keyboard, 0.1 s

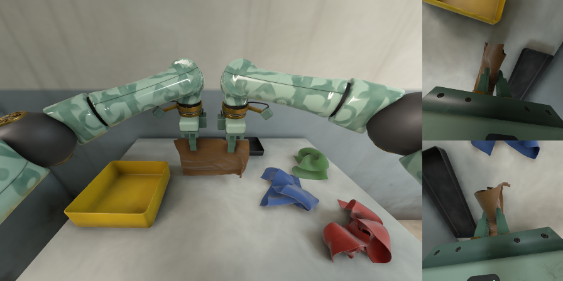R 64 260 384, 1 99 14, 0 14 -99, 15. L -58 259 394, 0 99 13, -1 -13 99, 15. Base. Head 0 32. Camera 1243, 0 52 85, 100 0 0

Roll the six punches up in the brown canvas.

R> d2 f1 w8 i1 x6 L> d1 f2 w7 i1 x7
